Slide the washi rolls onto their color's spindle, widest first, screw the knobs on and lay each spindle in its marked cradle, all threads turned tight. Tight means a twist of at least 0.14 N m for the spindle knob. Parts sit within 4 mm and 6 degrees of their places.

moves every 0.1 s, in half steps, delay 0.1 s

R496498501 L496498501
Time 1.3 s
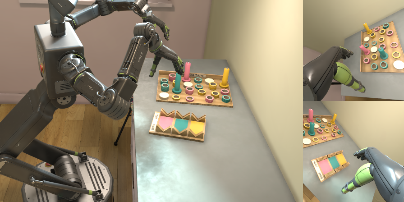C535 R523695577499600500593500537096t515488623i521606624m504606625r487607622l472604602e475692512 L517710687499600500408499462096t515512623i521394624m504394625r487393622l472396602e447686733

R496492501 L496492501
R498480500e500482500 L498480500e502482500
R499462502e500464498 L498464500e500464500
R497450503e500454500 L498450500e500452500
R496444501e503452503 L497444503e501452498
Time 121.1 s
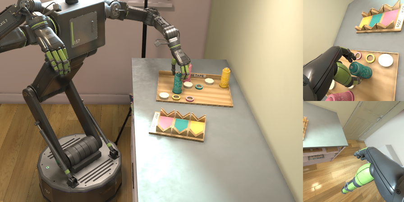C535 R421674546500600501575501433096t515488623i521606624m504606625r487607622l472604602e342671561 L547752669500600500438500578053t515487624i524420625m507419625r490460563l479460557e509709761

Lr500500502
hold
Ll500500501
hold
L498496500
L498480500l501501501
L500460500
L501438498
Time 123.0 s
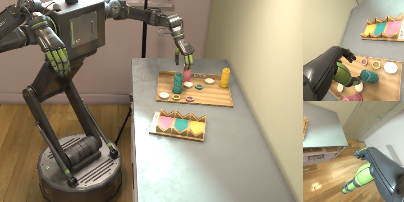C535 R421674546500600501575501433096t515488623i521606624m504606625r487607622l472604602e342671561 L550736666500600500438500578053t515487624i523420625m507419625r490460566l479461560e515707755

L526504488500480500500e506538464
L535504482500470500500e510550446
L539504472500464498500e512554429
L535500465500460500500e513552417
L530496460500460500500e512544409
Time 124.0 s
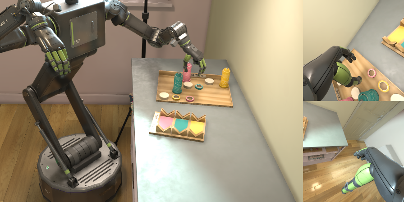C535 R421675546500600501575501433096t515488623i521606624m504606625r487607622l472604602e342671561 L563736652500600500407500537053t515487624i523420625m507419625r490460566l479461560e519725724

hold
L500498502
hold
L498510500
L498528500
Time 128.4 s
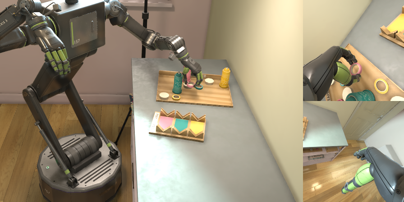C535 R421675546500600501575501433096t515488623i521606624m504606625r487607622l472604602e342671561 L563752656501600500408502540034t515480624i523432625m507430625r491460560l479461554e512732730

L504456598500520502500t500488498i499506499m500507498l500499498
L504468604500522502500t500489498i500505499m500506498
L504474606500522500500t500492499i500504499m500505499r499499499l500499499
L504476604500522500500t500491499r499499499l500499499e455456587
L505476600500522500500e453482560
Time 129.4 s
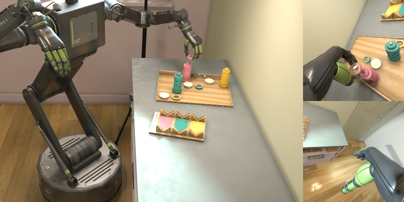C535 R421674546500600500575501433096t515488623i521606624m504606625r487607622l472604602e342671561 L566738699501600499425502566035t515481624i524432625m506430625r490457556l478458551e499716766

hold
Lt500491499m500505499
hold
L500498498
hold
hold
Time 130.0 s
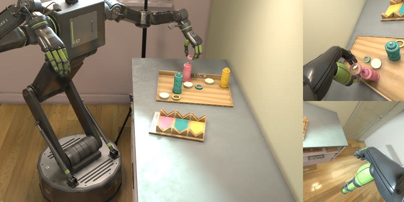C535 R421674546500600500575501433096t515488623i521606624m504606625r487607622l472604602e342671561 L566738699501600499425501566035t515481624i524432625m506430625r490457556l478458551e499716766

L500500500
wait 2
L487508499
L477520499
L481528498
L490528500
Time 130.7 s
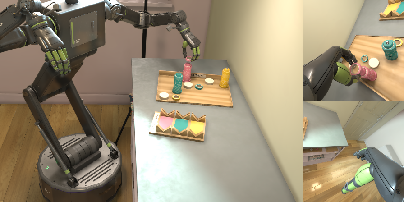C535 R421674546500600500575501433096t515488623i521606624m504606625r487607622l472604602e342671561 L563741699501600499425501566035t515481624i524432625m506430625r490457556l478458551e497718767

L494526499
L498520499
L500518500
L500516500t500493499m500504499
L500508500t500498500i500501500m500501500
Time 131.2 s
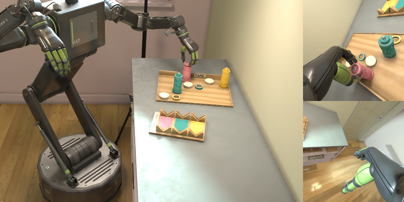C535 R421674546500600500575501433096t515488623i521606624m504606625r487607622l472604602e342671561 L562748698501600499425501566035t515481624i524432625m506430625r490457556l478458551e494721766

Lt500501500i500499500m500499500
Lt500503500i500497500m500497500
Lt500505500i500495500m500495500
Lt500508500i500490501m500490500r500502504l500502504
Lt500504500m500493500r500501503l500501503
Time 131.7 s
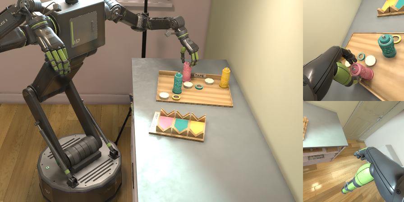C535 R421674546500600500575501433096t515488623i521606624m504606625r487607622l472604602e342671561 L562748698501600499425501566043t515485625i524428625m506425626r490457556l478458551e493721766

Lt500501500i500494500r500502507l501502506
Lr500501504l500500503
Lt500499500r500500504l500500503
Lt500499500r500500502l500500502
Lr500500502
Lr500500502
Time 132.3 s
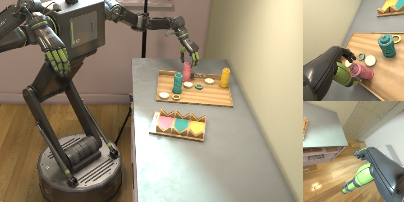C535 R421674546500600500575501433096t515488623i521606624m504606625r487607622l472604602e342671561 L562748698501600499425501566052t515487625i524420625m506420626r490459564l478460558e493721766

Lr500500502l501500501
Lr500501501
L500496500r500501501
L500480500l500501501
L503462495500502500500
L519452477500506500500
L536456459500512502500
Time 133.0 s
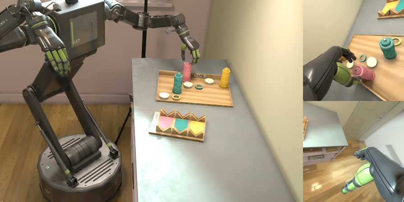C535 R421674546500600500575500433096t515488623i521606624m504606625r487607622l472604602e342671561 L563743697501600499426501567052t515487625i524420625m506420626r490460566l478461560e495720766

L551486447500516502500
L557522444500516500500
L548554452500514500500
L536572461500512500500
L521584475
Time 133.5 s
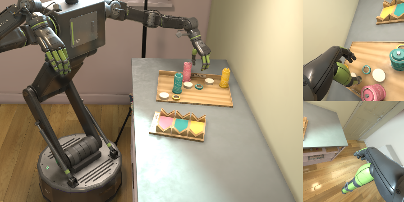C535 R421674546500600500575501433096t515488623i521606624m504606625r487607622l472604602e342671561 L577749683499600500436499577052t515487625i524420625m506420626r490460566l478461560e511714755

L509588488498504499500
L501572496
L498550499
L498524500
hold
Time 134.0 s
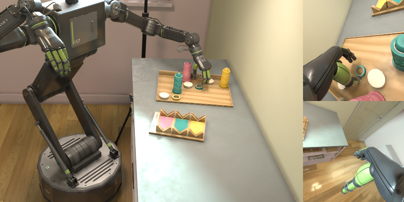C535 R421674546500600500575501433096t515488623i521606624m504606625r487607622l472604602e342671561 L578766681500600500438500578052t515487625i524420625m506420626r490460566l478461560e509721752

hold
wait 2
L499510502
L499524504498500499500
L497530505
L499528504t500494500i500506500m500506500
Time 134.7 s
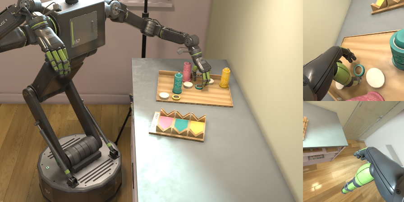C535 R421674546500600501575501433096t515488623i521606624m504606625r487607622l472604602e342671561 L578770682500600499438501578052t515487625i524420625m506420626r490460566l478461560e507723752

L500522502t500489500i500510500
L498514500t500495500i500505500m500506500
L498506500t500496500i500505500m500506500
L500502500i499501500m500501500
Lt501494499i499503500m500503499r500500498l501500499
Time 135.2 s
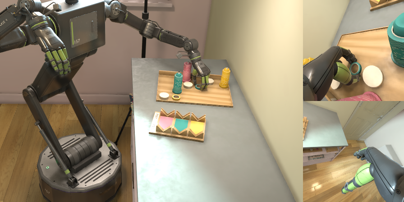C535 R421674546500600501575501433096t515488623i521606624m504606625r487607622l472604602e342671561 L578774682501600498438502578038t515480625i524427625m506426626r490460566l478461560e507724751

Lt501488498i499505499m500504498r500500497l501500497
Lt501487497m500505498
Lt501486497i500507498m500507498r500500497l501500497
Li500506499r500500497l501500497
hold
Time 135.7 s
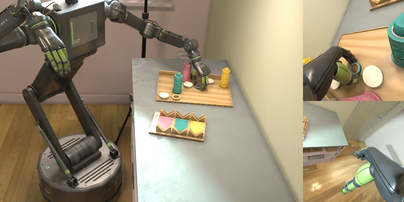C535 R421674546500600500575501433096t515488623i521606624m504606625r487607622l472604602e342671561 L578774682500600499438501578033t515478624i524430625m506428625r490460562l479461556e507724751

L498498500r500500497l500500498
L498482500l500500498
L498462500t501490498i499505499m500505499r500499497
L489436496500498500500t500492498i499504499m500504499l500499498
L477420491500496500500
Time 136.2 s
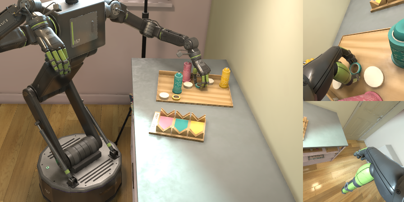C535 R421674546500600501575501433096t515488623i521606624m504606625r487607622l472604602e342671561 L577769682500600499438501578033t515477624i524430625m507428625r491460558l479461553e508722753

L461416484500492500500t501492499r499499498
L447424477500490500500t501490498l500499499
L438434471500490500500t501489498i499505499m500505499r499499499
L433442468500488500500t501487498i499506499m499506499r500498499l500499499e501496504
L429446469500488502500e503502495
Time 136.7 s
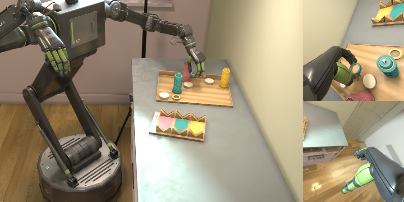C535 R421674546500600500575501433096t515488623i521606624m504606625r487607622l472604602e342671561 L567750677501600499432502574034t515478624i524430625m507428625r490459556l478459551e508716757

L433448470499488502500l500499500e508500490
L449458477498490500500m500506498
L463470484500494500500
L480484492
L493496497500498502500t501491498i500505499m500504499
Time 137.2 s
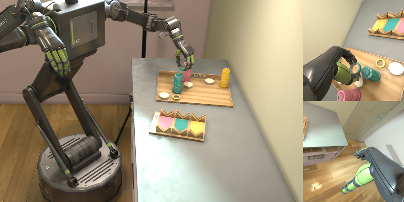C535 R421674546500600501575501433096t515488623i521606624m504606625r487607622l472604602e342671561 L551738669501600499425502566033t515477624i523430625m506428625r490457556l478458551e510716754

Lt501493498i500503499m500503499
L500498502
L499500502t501492498i500504499m500504499
L488510501
L479522499
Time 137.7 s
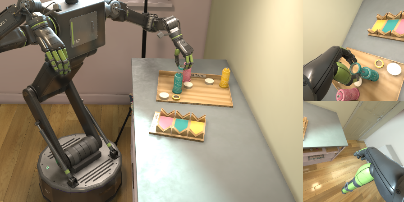C535 R421674546500600501575501433096t515488623i521606624m504606625r487607622l472604602e342671561 L551738669500600499425501566034t515478624i524430625m506428625r490457556l478458551e510717754

L481528498
L490530500
L496526501
L498520500
L498516500
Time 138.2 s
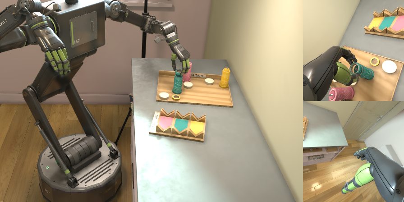C535 R421674546500600501575501433096t515488623i521606624m504606625r487607622l472604602e342671561 L547745669501600499425501566034t515478624i524430625m506428625r490457556l478458551e507719755

L500514500t500494499i499503499m500503499
L500510502t500498500i500501500m500501500
Lt500501500i500499500m500499500
Lt500503500i500497500m500497500
Lt500505500i500495500m500495500
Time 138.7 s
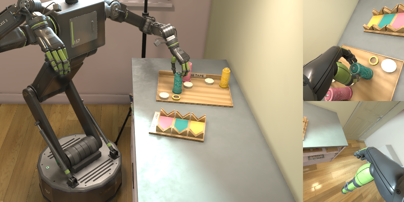C535 R421674546500600501575501433096t515488623i521606624m504606625r487607622l472604602e342671561 L547749669500600499425501566036t515479624i524429625m506427625r490457556l478458551e506720756

Lt500508500i500492500m500493500r500502504l501502502
Lt500506500r500501504l500501503
Lt500503500r500502507l501502506
Ll500501504
Lr500500503
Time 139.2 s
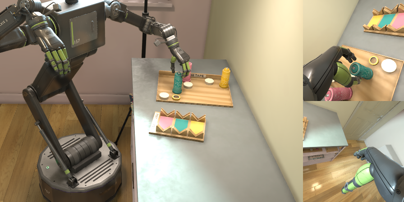C535 R421674546500600501575501433096t515488623i521606624m504606625r487607622l472604602e342671561 L547749669500600499425501566051t515487624i524421625m506419625r490459560l478460554e506720756

Lr500500502l500500502
Lr500500502
hold
Lr500500502l501500501
hold
L498496500l500500501
L498480499500502500500
L498466490501504498500
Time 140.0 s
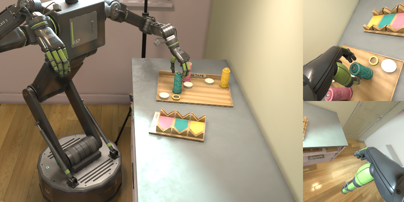C535 R421674546500600501575501433096t515488623i521606624m504606625r487607622l472604602e342671561 L547748669500600499425501566052t515487624i524420625m506419625r490459566l479461559e506720756

L494472464503512497500t500495500i499502500m500503499r500500499
L488490439507520494500t500497501m500503500r500501500
L487526435507522494500t500495500m500502500r500500499l501500500
L490560447507518496500t500501500i500500501r500500501
L495580468503510497500t500501500i500501500m500501500r499500500
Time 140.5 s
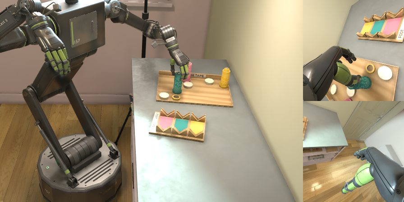C535 R421675546500600501575501433096t515488623i521606624m504606625r487607622l472604602e342671561 L545750655504600504436500577045t515482624i523422625m506422625r490460566l479461559e512725743

L497584486500504498500r500500501
L498570499
L500548502
L500524502
Lr500500499
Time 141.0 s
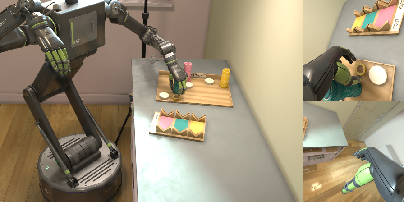C535 R421674546500600501575501433096t515488623i521606624m504606625r487607622l472604602e342671561 L544766653505600504438500578046t515484625i523423625m506423625r490460567l479461559e507730743

hold
hold
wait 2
L499496504
hold
hold
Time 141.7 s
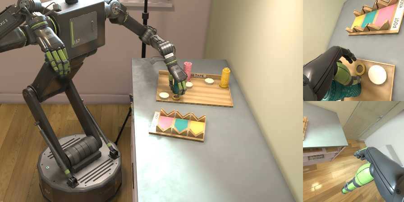C535 R421674546500600501575501433096t515488623i521606624m504606625r487607622l472604602e342671561 L544766654505600504438500578046t515484625i523423625m506423625r490460566l479461559e507730743

hold
L500512498
L501524496498500499500
L500530498
L500528500t500495500i500504500m500505500
L500522502
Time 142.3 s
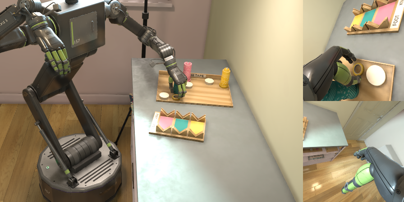C535 R421674546500600501575501433096t515488623i521606624m504606625r487607622l472604602e342671561 L544771653506600503438501578046t515484625i523423625m506423625r490460566l479461559e505732743

L500514502t500495500i500504500m500505500
L500508502t500499500i500504500m500501500
L500504500t500496499i500501500m500502499
Lt501491498i500502500m500504499r500500498l500500498
Lt502486497i500503499m500506498r500500497
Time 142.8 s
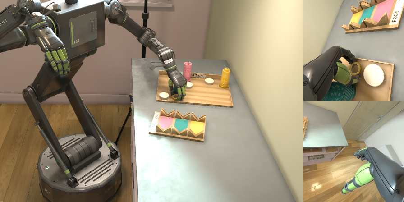C535 R420674546500600501575500433096t515488623i521606624m504606625r487607622l472604602e342671561 L545774653506600503438501578038t514481625i523428625m506427625r490460566l479461559e504733743

Lr500500497l501500497
Lt501487498i500505499m500507498r500500497
Lr500500497l501500498
Lr500500497l500500498
L500500502r500500497l500500498
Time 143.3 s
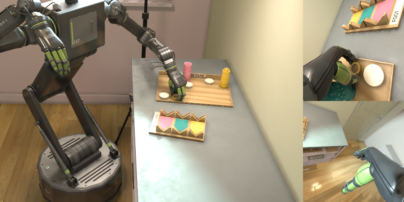C535 R421674546500600501575501433096t515488623i521606624m504606625r487607622l472604602e342671561 L545774653506600503438501578035t515479624i524429625m506428625r490460561l479460555e504733743

L500480502
L499454502r500499497l500499498
L499422502
L500400502
L514394507r499499499l500499499
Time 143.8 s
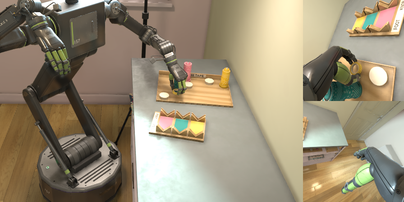C535 R421674546500600501575501433096t515488623i521606624m504606625r487607622l472604602e342671561 L545762653506600503438501578035t515478624i524429625m506427625r491459557l479460552e507730743

L529400518
L554422530
L577446539r500499499l500499499
L591468544
L597484547
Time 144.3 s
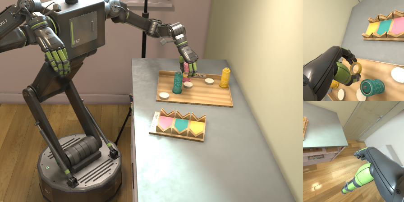C535 R421674546500600501575501433096t515488623i521606624m504606625r487607622l472604602e342671561 L561741661506600503438501578035t515478624i524429625m506427625r490458556l478458551e516718744

L598492549
L598492549
L595492547
L595492547
L596492549
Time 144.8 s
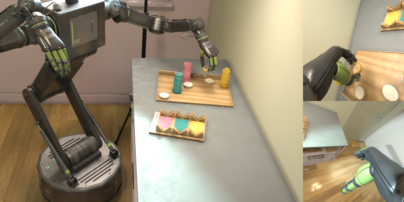C535 R421674546500600501575501433096t515488623i521606624m504606625r487607622l472604602e342671561 L586739672505600503438501578035t515478624i524429625m506427625r490458556l478458551e519714743

L596494549
L598494549
L593494546
L575492540
L552494527
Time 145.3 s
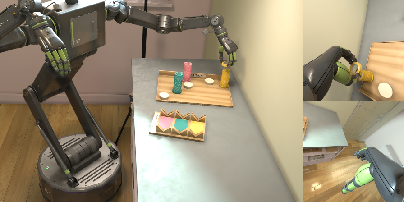C535 R421674546500600500575501433096t515488623i521606624m504606625r487607622l472604602e342671561 L612738685505600502438501578035t515478624i524429625m506427625r490458556l478458551e527707730

L526496514
hold
hold
L499498502
hold
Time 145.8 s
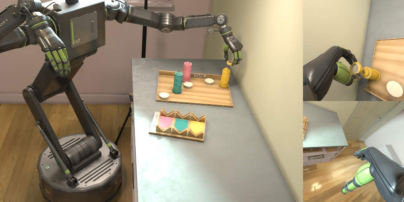C535 R421674546500600500575501433096t515488623i521606624m504606625r487607622l472604602e341671561 L617738687506600503438501578035t515478624i524429625m506427625r490458556l478458551e530701724

Lt502488498i499505499r500499500
hold
hold
L496496499t501490498i499504499m500506499
Lt500492499i499503500m500505500
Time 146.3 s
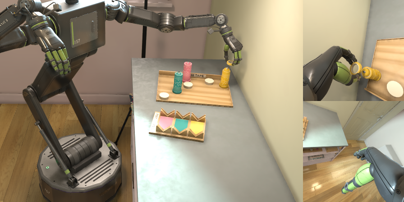C535 R421674546500600501575501433096t515488623i521606624m504606625r487607622l472604602e342671561 L617738687506600503438501578035t516478624i524429625m506428625r490457556l478458551e530701724

hold
L498498500m500505499
hold
hold
L486508503
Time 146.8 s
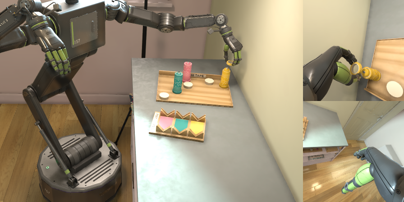C535 R421674546500600500575501433096t515488623i521606624m504606625r487607622l472604602e342671561 L617738687506600503438501578036t516479624i523428625m506428626r490457556l478458551e530702724

L477520505
L479528507
L489526505
L496524501
L498520499
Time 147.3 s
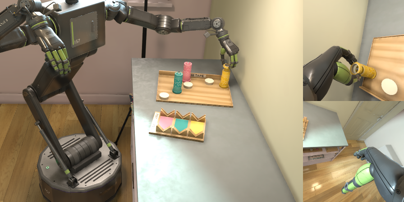C535 R421674546500600500575501433096t515488623i521606624m504606625r487607622l472604602e342671561 L613744688506600503438501578036t516479625i523428625m506428626r490457556l478458551e527707729

L498518500
L498514500t499494499i500502500m500504499
L498508500t500498500i500501500m500501500
Lt500501500i500499500m500499500
Lt500503500i500497500m500497500
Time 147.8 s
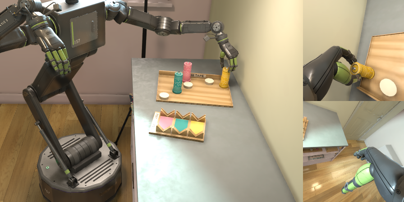C535 R421674546500600501575501433096t515488623i521606624m504606625r487607622l472604602e342671561 L613749688506600503438501578037t515480625i523428626m506427626r490457556l478458551e527708728

Lt500505500i500495500m500495500
Lt500507500i500492500m500492500r500502503l501502502
Lt500505500i500494500m500495500r500502506l500501503
Lr500501504l500501504
Lr500500503l500501503
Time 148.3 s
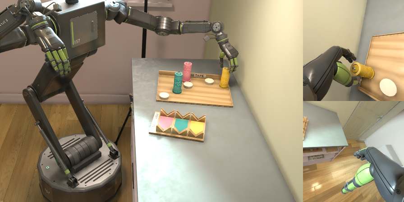C535 R421674546500600500575501433096t515488623i521606624m504606625r487607622l472604602e342671561 L613749688506600503438501578052t515487625i523420626m506419626r490459561l478459554e527709728

Lr500500502l501503504
Ll501502503
Lr500500502l501500504
Lr500500502l500500502
Lr500500502l500500501
Lr500500502
L498496500
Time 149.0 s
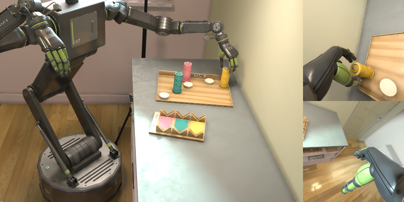C535 R421674546500600501575501433096t515488623i521606624m504606625r487607622l472604602e342671561 L613748688506600503438501578053t515487625i523420626m506419626r490459565l479461559e527708728

L498482500r500501501
L497466503
L493446504
L489436505
L481450507
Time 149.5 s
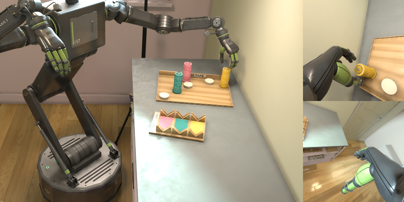C535 R421674546500600501575501433096t515488623i521606624m504606625r487607622l472604602e342671561 L612738688506600503438501578053t515487625i523420626m506419626r490460566l479461559e527706730

L476472510
L483488506
hold
hold
hold
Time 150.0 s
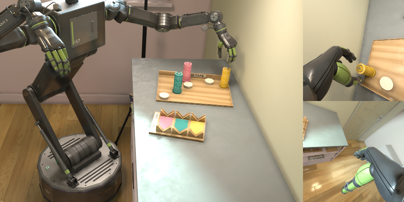C535 R421674546500600500575501433096t515488623i521606624m504606625r487607622l472604602e342671561 L609735689506600503438501578053t515487625i523420626m506419626r490460566l479461559e526706734

hold
hold
L498494500
L497488497502498500500
L498482490501496498500e503488505
L499474486501494498500e507480504
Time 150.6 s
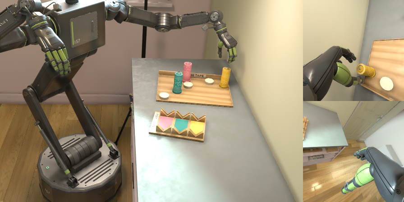C535 R421674546500600500575501433096t515488623i521606624m504606625r487607622l472604602e342671561 L609734689506600504437501578053t515487625i523420626m506419626r490460566l479461559e526705733

L501468485503492497500e506478501
L498466484503490497500e507476503
L498464482503488495500e506472507
L496464482503486495500e506470507
L494464485503484495500e503466512
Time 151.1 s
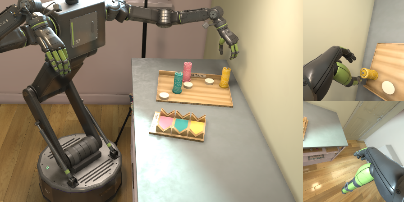C535 R421674546500600500575501433096t515488623i521606624m504606625r487607622l472604602e342671561 L610726684509599508430501571053t515487625i523420626m506419626r490460566l479461559e528697735

L492466485503484495500e504466509
L491470488501482496500e503464512
L490476492501480496500e499466515
L489482498499478496500e500462516
L486490503498476499500e496464519
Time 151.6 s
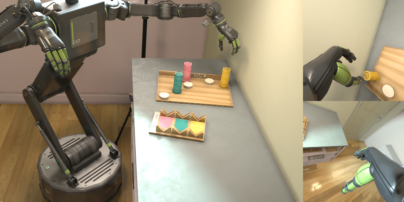C535 R421674546500600501575501433096t515488623i521606624m504606625r487607622l472604602e342671561 L609718681511599511420502560053t515487625i523420626m506419626r490460566l479461559e528690738

L485498508498476499500e494470520
L484506512498476499500e493472522
L484512518496476501500e491474525
Re498500500 L483516523494476501500e489478523
Re502498500 L481522523492476502500e487480524
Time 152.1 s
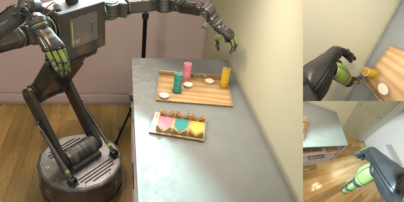C535 R421674546500600501575501433096t515488623i521606624m504606625r487607622l472604602e342671561 L605719683510599512409505540053t515487625i523420626m506419626r490460566l479461559e527681744

Re502500500 L479528525493476504500e487482524
L478530528493476506500e487486522
L477530526491478506500e488492519
L479530523491480504500e486490520
L479528523493482504500e490494517
